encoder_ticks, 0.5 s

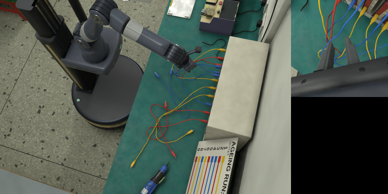R joints 12 37 67 25 66 -69, 628 -31 969, 28 34 -90, 75 -66 -1, 24. Torso joints 418. Base. Camera 754 -694 2248, -21 32 -92, 95 30 -11
2184,2473,2806,2336,2794,1260,24,418,0,0,2048

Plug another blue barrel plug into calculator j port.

2237,2513,2867,2382,2907,817,24,418,0,0,2048
